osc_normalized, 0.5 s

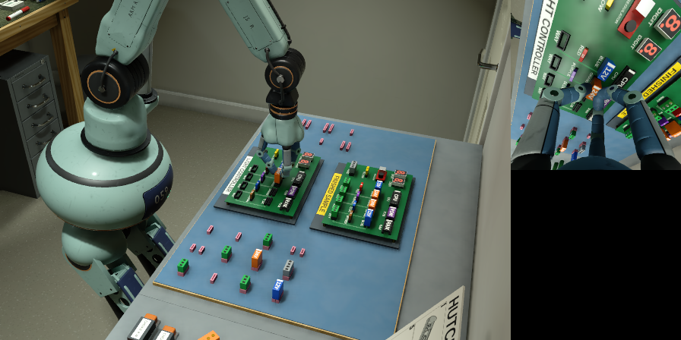R 361 31 928, -1 0 -100, 100 4 -1, 6, tips 0 -15 145, 5 8 143, -5 8 142. Base. Camera 687 -1028 1684, -28 78 -56, 94 35 1

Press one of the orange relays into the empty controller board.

[0.000, 0.000, -0.107, 0.000, 0.000, 0.000, 0.46, 0.000, 0.000, 0.000, 0.000, 0.000, 0.000, 0.000, 0.000, 0.000, 0.000, 0.000, 0.000]
